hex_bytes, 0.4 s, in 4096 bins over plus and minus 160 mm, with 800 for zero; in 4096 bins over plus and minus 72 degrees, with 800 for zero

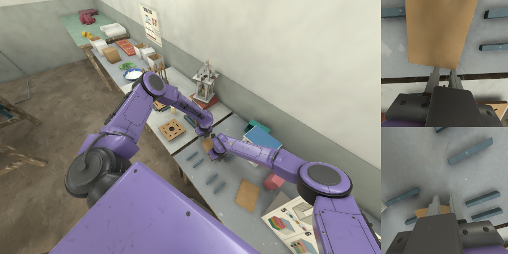R 147 733 282, 1 100 -1, -91 0 -41, 24. L 80 734 432, 0 100 2, -91 0 -41, 24. Base. Camera 772, 0 81 58, 100 0 0

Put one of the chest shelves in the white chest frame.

ADA6236767FE800789BF9AE06B46708017FD789BD8800800800
